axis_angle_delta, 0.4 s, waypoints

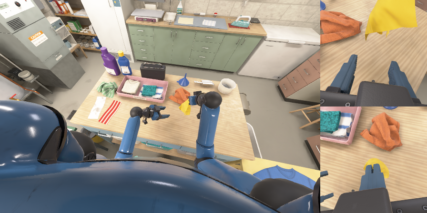R 528 -94 298, 56 23 -80, 38 -93 -1, 2. L 463 55 187, 48 -69 -54, -82 -57 0, 59. Base. Camera 98 15 850, 52 11 -85, 21 -98 0

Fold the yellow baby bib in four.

right position: 0.0 0.0 0.0; gripper: 0.0
base: 0.0 0.0 0.0
